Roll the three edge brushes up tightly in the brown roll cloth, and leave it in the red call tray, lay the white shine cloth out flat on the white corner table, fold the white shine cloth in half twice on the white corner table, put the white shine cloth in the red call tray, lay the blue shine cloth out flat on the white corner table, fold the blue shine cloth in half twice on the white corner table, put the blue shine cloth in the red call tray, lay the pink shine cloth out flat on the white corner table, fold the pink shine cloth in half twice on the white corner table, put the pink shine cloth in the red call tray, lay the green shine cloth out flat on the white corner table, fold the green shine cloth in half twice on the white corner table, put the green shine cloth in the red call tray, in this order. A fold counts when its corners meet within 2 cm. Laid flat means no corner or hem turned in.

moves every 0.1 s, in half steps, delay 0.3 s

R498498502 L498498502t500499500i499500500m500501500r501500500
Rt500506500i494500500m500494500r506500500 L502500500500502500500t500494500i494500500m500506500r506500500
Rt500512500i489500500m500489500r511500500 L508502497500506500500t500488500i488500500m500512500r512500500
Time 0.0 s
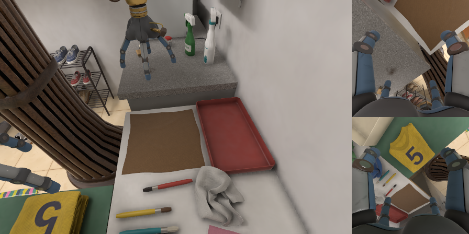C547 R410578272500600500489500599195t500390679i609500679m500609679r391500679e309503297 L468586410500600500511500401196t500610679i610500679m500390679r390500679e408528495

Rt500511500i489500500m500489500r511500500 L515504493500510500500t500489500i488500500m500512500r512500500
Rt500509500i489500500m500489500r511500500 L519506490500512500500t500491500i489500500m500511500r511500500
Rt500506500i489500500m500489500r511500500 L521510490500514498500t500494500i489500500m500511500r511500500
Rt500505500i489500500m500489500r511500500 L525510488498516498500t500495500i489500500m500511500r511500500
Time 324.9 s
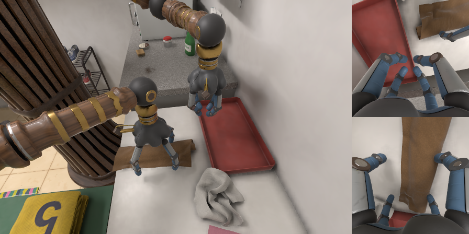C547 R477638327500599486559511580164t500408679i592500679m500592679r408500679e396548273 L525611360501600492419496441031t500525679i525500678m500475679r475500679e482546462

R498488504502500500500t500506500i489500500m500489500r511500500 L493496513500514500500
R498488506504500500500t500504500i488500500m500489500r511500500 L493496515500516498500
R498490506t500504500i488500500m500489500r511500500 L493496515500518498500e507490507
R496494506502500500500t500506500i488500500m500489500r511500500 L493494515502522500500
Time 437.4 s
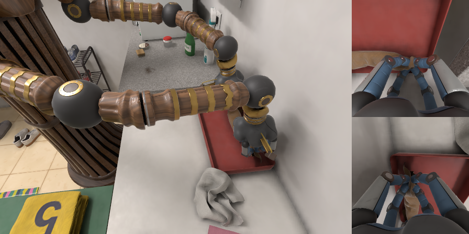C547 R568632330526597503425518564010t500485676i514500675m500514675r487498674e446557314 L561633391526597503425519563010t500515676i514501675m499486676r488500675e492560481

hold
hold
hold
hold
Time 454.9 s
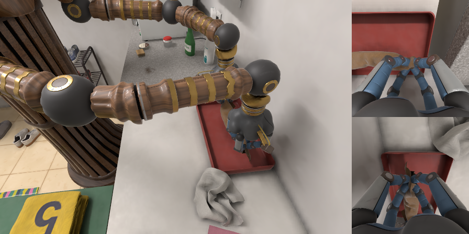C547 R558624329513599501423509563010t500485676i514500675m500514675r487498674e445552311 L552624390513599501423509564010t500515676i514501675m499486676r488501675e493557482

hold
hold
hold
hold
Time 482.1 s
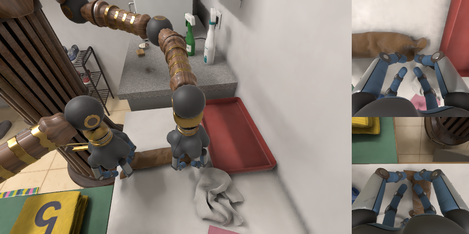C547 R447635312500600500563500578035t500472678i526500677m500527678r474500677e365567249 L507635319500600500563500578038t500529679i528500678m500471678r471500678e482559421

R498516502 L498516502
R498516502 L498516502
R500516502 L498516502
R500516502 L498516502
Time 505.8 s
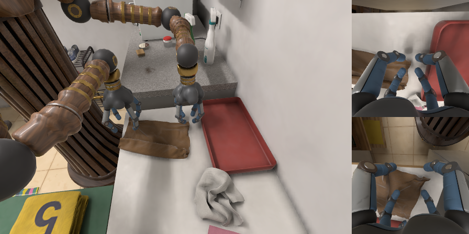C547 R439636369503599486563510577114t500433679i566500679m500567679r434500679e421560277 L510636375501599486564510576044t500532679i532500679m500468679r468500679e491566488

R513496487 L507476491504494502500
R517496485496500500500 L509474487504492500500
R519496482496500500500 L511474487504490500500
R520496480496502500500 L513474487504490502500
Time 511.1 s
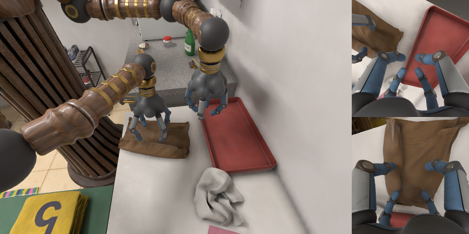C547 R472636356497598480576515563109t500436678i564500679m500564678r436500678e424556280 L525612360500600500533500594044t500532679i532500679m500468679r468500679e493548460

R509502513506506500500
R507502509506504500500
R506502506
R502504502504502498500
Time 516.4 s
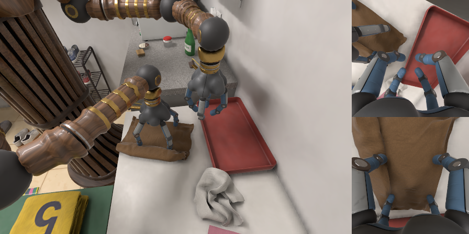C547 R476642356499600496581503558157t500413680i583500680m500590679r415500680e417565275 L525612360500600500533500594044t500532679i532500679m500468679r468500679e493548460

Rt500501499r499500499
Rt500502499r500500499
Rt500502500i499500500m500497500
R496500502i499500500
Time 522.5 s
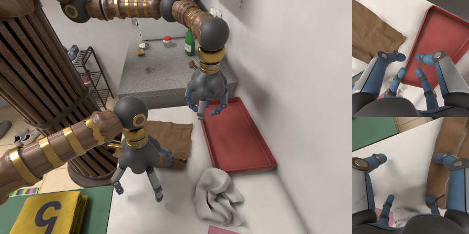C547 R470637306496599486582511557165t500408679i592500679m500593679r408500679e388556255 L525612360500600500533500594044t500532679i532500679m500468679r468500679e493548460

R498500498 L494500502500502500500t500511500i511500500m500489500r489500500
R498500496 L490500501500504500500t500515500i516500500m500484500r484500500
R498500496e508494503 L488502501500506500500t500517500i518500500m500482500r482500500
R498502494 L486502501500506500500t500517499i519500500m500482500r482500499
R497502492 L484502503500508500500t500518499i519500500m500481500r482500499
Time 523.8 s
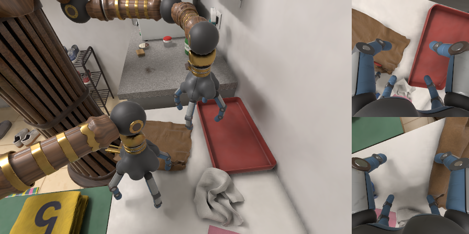C547 R469637301496599487582511556165t500408679i593500679m500593679r408500679e385555253 L518614359500600500546500589145t500582679i581500679m500418679r418500679e493550461

R498496496502500500500 L478506500498512500500
R498496496502500500500m500500501 L476504500498510500500
R496496496504500500500m500501500 L476504500500510500500
R496498494504500498500 L476506500500512500500
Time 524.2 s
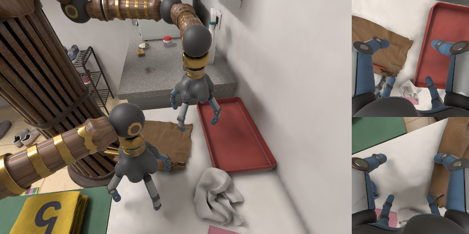C547 R469637299496599487582510556164t500408679i592500679m500592679r408500679e384556252 L514615359500600500554499584150t500584679i584500679m500415679r416500679e494550462

R497502492504500498500 L474508500500512502500
R498504494504500500500 L476508500500510502500
R498506496504500500500 L476508500500508500500
R498506496504500500500 L476508500500508500500
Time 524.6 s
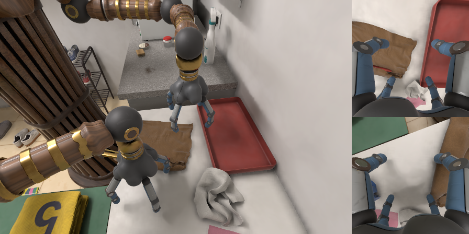C547 R468637298497599490582508557164t500408679i592500679m500592679r408500679e381557251 L508617359500600500561500579150t500584679i584500679m500415679r416500679e493552462

R498506496504500500500 L476508500500510500500
R498506500504500498500 L474508500500510500500
R498506502 L470512498500508500500
R500506502502500500500 L468514497500508500500e499504490
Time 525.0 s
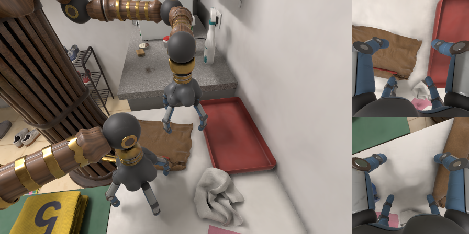C547 R468638296497600494582506557165t500408679i592500679m500592679r408500679e379559251 L503619358500600500566500575150t500584679i584500679m500415679r416500679e493553462

R500506502e504502502 L465516495500510500500
R498506504 L463516495500510500500
R498504504 L461518493498510500500
R498502504502500500500 L461520493498510500500
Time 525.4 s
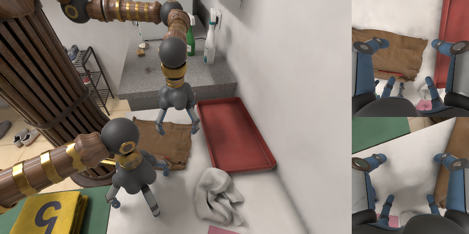C547 R468640296497600496582505557165t500408679i592500679m500592679r408500679e378560251 L497622357500600500571499570150t500584679i584500679m500415679r416500679e493554461

R498500502 L463520493500508500500
L463520493500508502500
L465520493500508502500
L467520493500508500500
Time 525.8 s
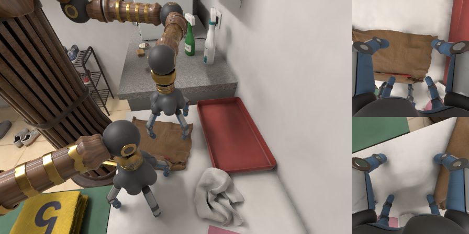C547 R468641297497600497582504557165t500408679i592500679m500592679r408500679e378560251 L489627355501600500577500564150t500584679i584500679m500415679r416500679e493557459

L471520494500506500500
L478520496500506500500
L482518497
L486514497
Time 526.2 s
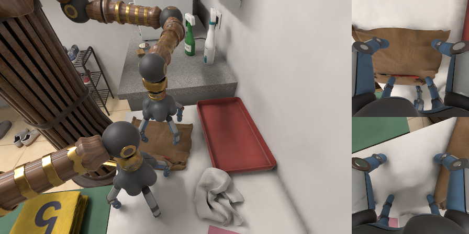C547 R468642296497600497582504557165t500408679i592500679m500592679r408500679e378560251 L481631353500600500580500560150t500584679i584500679m500415679r416500679e492561456

L492514499498502500500
L496514500
L498514502500500500500
L500512502
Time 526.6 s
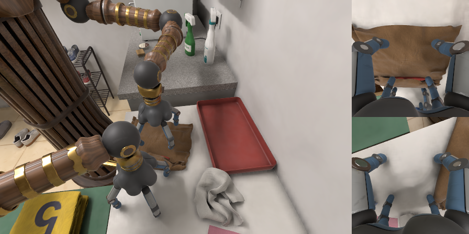C547 R468642297497600497582504557165t500408679i592500679m500592679r408500679e378560251 L478635351500600500582500558150t500584679i584500679m500415679r416500679e491563455

L500512500e500500498
L498512500e500500498
L498510502e498508494
L498508502
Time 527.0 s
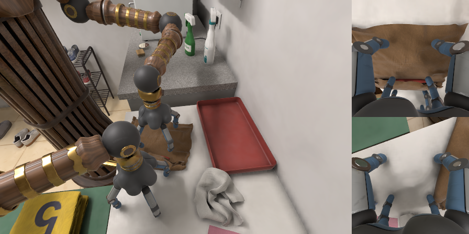C547 R468642297497600497582504557165t500408679i592500679m500592679r408500679e378561251 L478639351500600500582500557150t500584679i584500679m500415679r416500679e491564454

L500506502
L498506502
hold
L498500502
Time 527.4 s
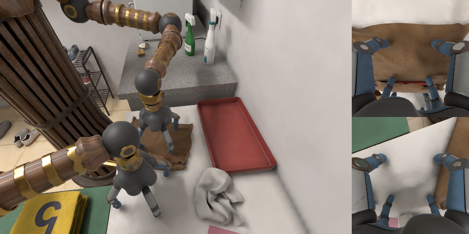C547 R468642297497600497582504557165t500408679i592500679m500592679r408500679e378560251 L478641351500600500582500557150t500584679i584500679m500415679r416500679e491565454

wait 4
R500496504 L498498504
hold
hold
hold
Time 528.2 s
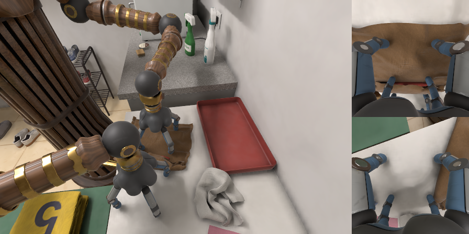C547 R468642297497600497582504557165t500408679i592500679m500592679r408500679e378560251 L478642351500600500582500557150t500584679i584500679m500415679r416500679e491566454

hold
L496498500
L492498499
L488498499
L488500499
L488500497
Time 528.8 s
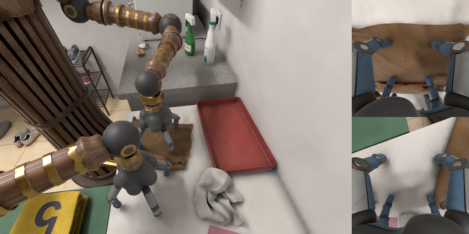C547 R468641297497600497582504557165t500408679i592500679m500592679r408500679e378560251 L477642351500600500582500558150t500584679i584500679m500415679r416500679e491566454

L490498497
L492498497
L492498497
L494498496
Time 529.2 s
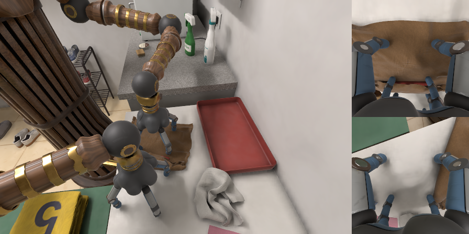C547 R468641297497600497582504557165t500408679i592500679m500592679r408500679e378560251 L475642350500600500582500557150t500584679i584500679m500415679r416500679e491566453

L496498498
L496498498
L496498496
L498500494
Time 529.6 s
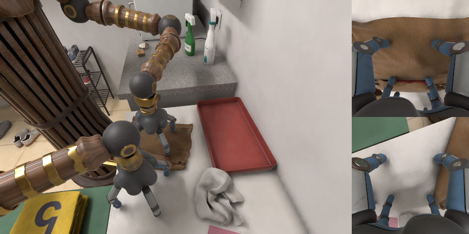C547 R468641297497600497582504557165t500408679i592500679m500592679r408500679e378560251 L474642349500600500582500558150t500584679i584500679m500415679r416500679e490566451

L498500494
L498498496
L498498496
L498498496
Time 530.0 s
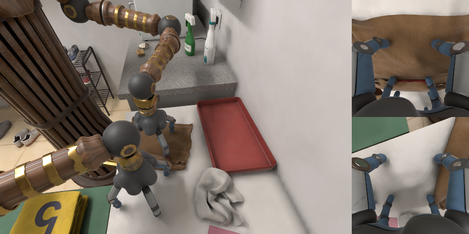C547 R468641297497600497582504557165t500408679i592500679m500592679r408500679e378560251 L473642347500600500582500558150t500584679i584500679m500415679r416500679e490567450

L496498494
L498498494
L498498496
L498498498
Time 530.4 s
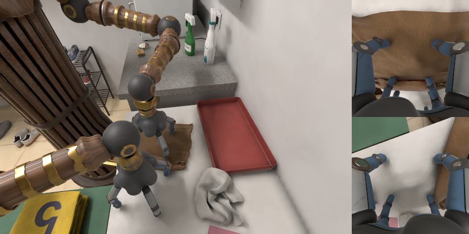C547 R468641297497600497582504557165t500408679i592500679m500592679r408500679e378560251 L473642346500600500582500558150t500584679i584500679m500415679r416500679e490567448

L498498498
hold
Ri501500500
Ri501500499
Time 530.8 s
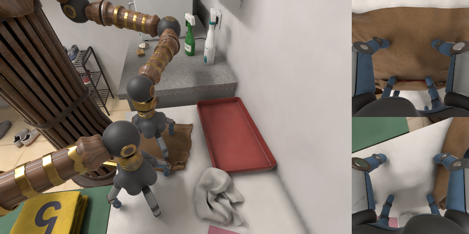C547 R468641297497600497582504557165t500408679i592500680m500592679r408500679e378560251 L473642344500600500582500557150t500584679i584500679m500415679r416500679e489567447

hold
hold
hold
R496498498
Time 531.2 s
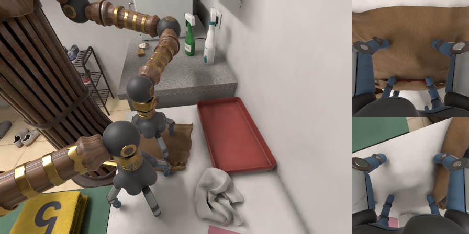C547 R468641297497600497582504557165t500408679i592500679m500592679r408500679e378560251 L473642344500600500582500557149t500584679i584500679m500416679r416500679e489567447

R494498496498500498500 Lm499499500
R494498494
R492498495
R490498497
R488498501
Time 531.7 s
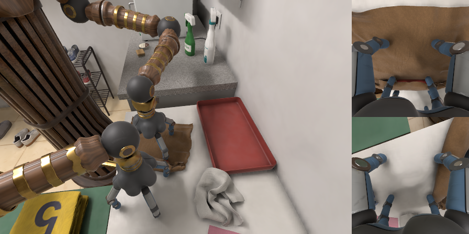C547 R467641296498600496582504557165t500408679i592500679m500592679r408500679e377560250 L473642344500600500582500557150t500584679i584500679m500415679r416500679e489567447

R486500503
R486500503
R486498505
R488498505
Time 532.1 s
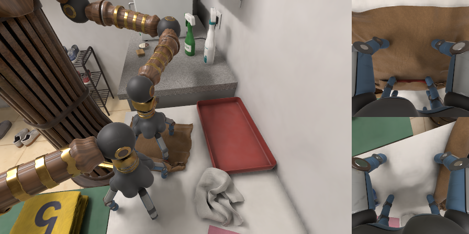C547 R465641295498600496582504557165t500408679i592500679m500592679r408500679e374561250 L473642344500600500582500557150t500584679i584500679m500415679r416500679e489567447

R490498505
R492498505
R497498508
R499498510498500500500
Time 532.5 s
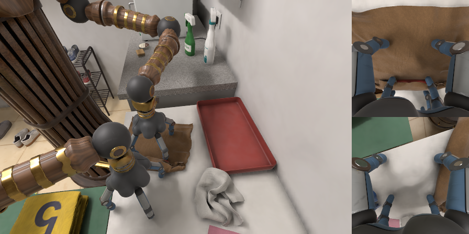C547 R463642295498600496582504557165t500408679i592500679m500592679r408500679e372561249 L473642344500600500582500557150t500584679i584500679m500415679r416500679e489567447

R501496510
R501496510498500500500
R501494510498500500500
R501492508
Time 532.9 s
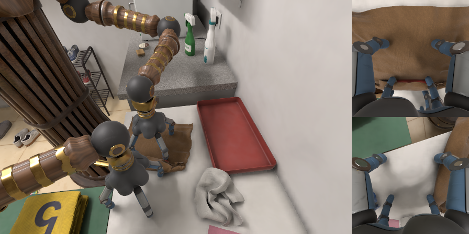C547 R462642297498600495582504557165t500408679i592500679m500592679r408500679e373561250 L473642344500600500582500557150t500584679i584500679m500415679r416500679e489567447

R501490508
R501490508
R501490508i501502500m500501499 Lm500499500
R501490508498500500500
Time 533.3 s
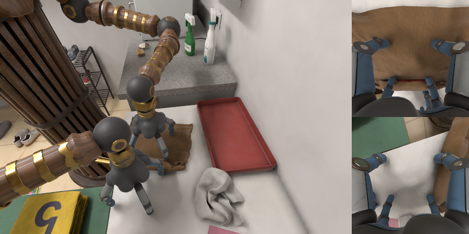C547 R463641298498600494582505557164t500408679i592499679m500592679r408500679e374560250 L473642344500600500582500557149t500584679i584500679m500416679r416500679e489567447

R501490510 L498500500r499499499
R501492510496500500500e514490503
R499492510m501503500e516492505 L498500502m498497499r498498499
R499494512i502503500e514496505 L500500506m497497499r497497500
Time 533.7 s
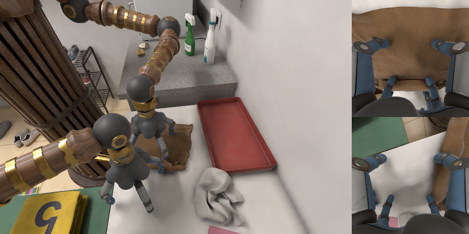C547 R463639299498600494582505557163t500408679i592499679m499591679r408500679e376559250 L473642344500600500582500557148t500584679i584500679m501417679r416501679e489567447

R501496512498500500500m502503500 L501498512m497496499
R501496512m502503500 L499498516m496496500r497497500
R501498512496500500500 L500498520e503496510
R499500512i502502500 L502496522r498498500e505490518
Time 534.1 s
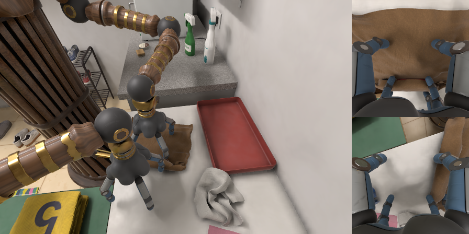C547 R463637301498600492582506557164t500408679i591500679m499591679r408500679e378557251 L473642345500600500582500557148t500585679i584500679m502417678r416501678e490567449

R499500510 L504494526e503498516
R501498510498500500500i501500500 L502494526m501500500r500501500e504500520
R501496512i499498500m500499500 L502494524m502501500r501502500
R501498512498502500500m499499500 L504494524t500497500i498500500m502503500r503502500
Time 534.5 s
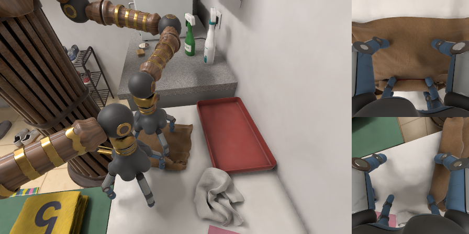C547 R463638303498599490582508557166t500408679i593502679m501593679r408500679e380557251 L474641349500600500582500558151t500584679i584500679m498414679r414498679e491566453

R501498514 L504492524t500492500i492500500m501509500r509501500
R501498516496500502500 L504490524t500489500i488500500m500513500r513500500
R501498518 L506488524498500500500i488500500m500513500r513500500
R501500518 L506486526496500500500t500495500i488500500m500513500r513500500
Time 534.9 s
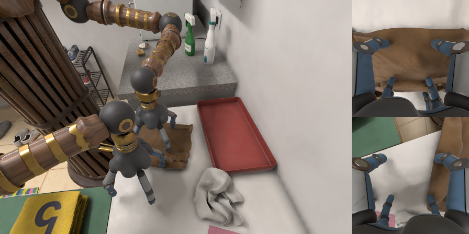C547 R464637305497599489582508556165t500408679i592500679m500593679r408500679e382557252 L475640354500600500582500557148t500583679i584500679m500415679r415500678e492565458

R501502518498500500500m501500500 L504484526496500500500t500497500i495500500m500505500r505500500
R501500518 L504484524496500502500t500496500i495500500m500505500r505500500
R501500516 L506484524496500502500i496500500m500504500r504500500
R501500516496500502500 L506484522496500500500t500495500
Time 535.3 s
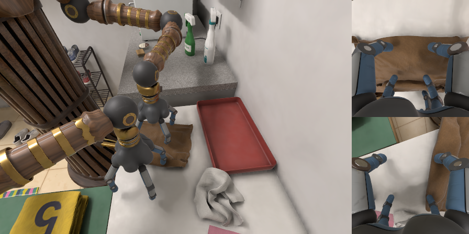C547 R465637308497599488582509556165t500408679i592500679m499592679r408500679e385557253 L476638359500600498582501558123t500573679i569500679m500431679r431500679e492565464

R501498516 L504486522496500500500t500495500
R499500514m500499500 L503488518496500500500t500497500i496500500m500504500r504500500
R499500510 L503490514t500493499i489500498m500511499r511500499e501492518
R499500508 L501492510t500499500i501500500m500499500r499500500
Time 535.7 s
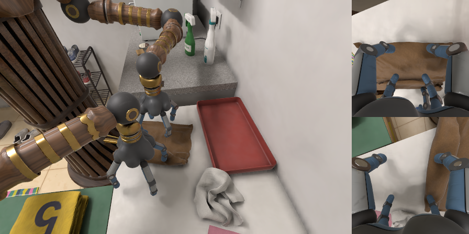C547 R465637311497599487582510556165t500408679i592500679m500593679r408500679e388557255 L477635364500600495582503557114t500568679i565500679m500435679r435500679e492564471

L501496508i503500500m500497500
Rm501500500 L500498504r494500501
L500498502498500502500
hold
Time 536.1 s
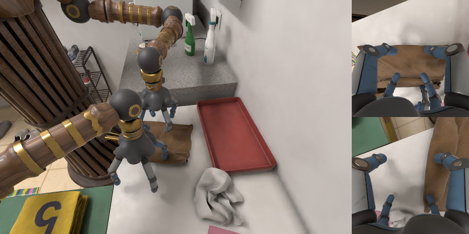C547 R465637313496599487582511556164t500408679i592500679m500592679r408500679e389557255 L478633366499600493582504557104t500563678i561500678m500439678r440500678e493563474

L498500502500500500500
hold
hold
Ri501501500m501501501
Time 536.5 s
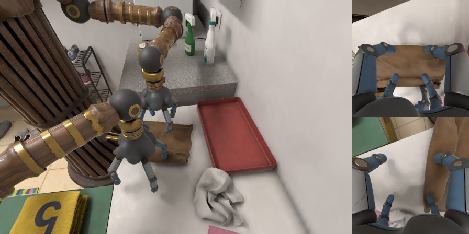C547 R465637313496599487582511556164t500408679i592499679m500592679r408500679e389557255 L478633366498600493582505557109t500565679i564500679m500436678r435500679e492563474

L500498504t500497500i497500500m500502500r503500500
R498500500 L504498504t500492500i492500500m500508500r509500500
R498500496m501501500 L508496503t500488500i488500500m500512500r512500500
R497500492 L510494503t500488500i488500500m500512500r512500500
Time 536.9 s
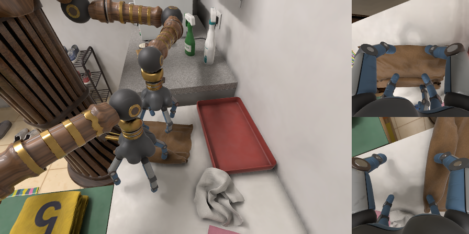C547 R465637313496599487582511556164t500408679i592500679m500592679r408500679e389557255 L478633366499600493582505557109t500565679i564500679m500436678r435500679e492563474

R497498490498500500500i500501499m501501499e498494498 L512494503502500500500t500488500i488500500m500512500r513500500
R497498488i500500499e496490496 L514494503t500488500i488500500m500511500r513500500
R497498486 L516494503502500498500t500488500i488500500m500511500r513500500
R495498486i500499501 L518492503502500498500t500488500i488500500m500511500r513500499
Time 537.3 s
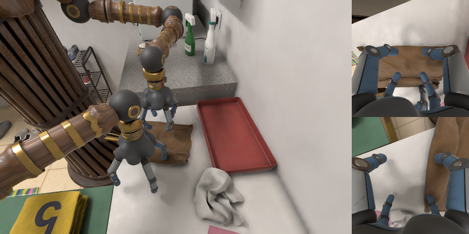C547 R465637312496599487582511556165t500408679i593500679m501593679r408500679e388557254 L480632367499600493582505557084t500551679i552500679m500448679r447500679e493563475

R497498486i500499501m499499500 L518492503502500500500t500490500i489500500m500512500r507500499
R497500486 L520492502502500500500t500495500i495500500m500506500r506500500
R497500486m499498501 L522492504504500498500t500497500i495500500m500505500r504500500
R497500488 L522492504t500498499i497500499m500502499r503500499
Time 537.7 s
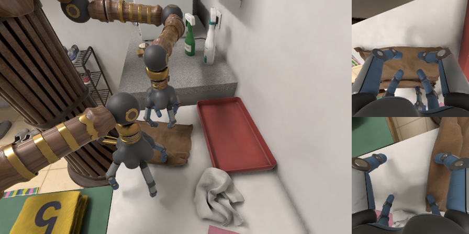C547 R465637308497599486582511556166t500408679i593500679m501594678r408500679e386556253 L484631367499600495582503557056t500536679i538500679m500461679r463500679e493561474

R497500490m499499501 L522492502502500500500t500494498i491500497m500508497r508500497
R498500494i499501500 L524492504502500500500t500499500i498500500m500501500r501500500
R498500498t500502500i498501500m500497500r502500500 L522494504t500497499i495500498m500505498r505500498
R498496500t500504500i496500500m500496500r504500500 L520494504502500498500t500503502i503500502m500498502r498500502
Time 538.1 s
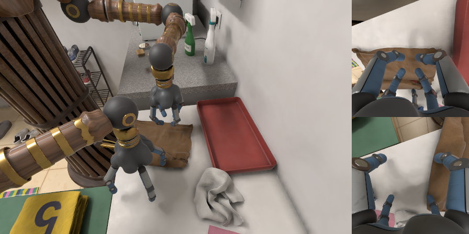C547 R464637305497599487582510556165t500408679i593500679m500592679r408500679e383556252 L489630367500600497582502557045t500531678i532500679m500467678r468500678e493560473

R498492502t500504500i495500500m500496500 L518494503t500502501i503500501
R498484502498498500500t500503500i495500500m500495500r504500500 L518494503502500500500
R498480502t500502500i495500500m500496500r504500500 L518496505t500501500e501490492
R498480502t500502500i497500500 L516496503
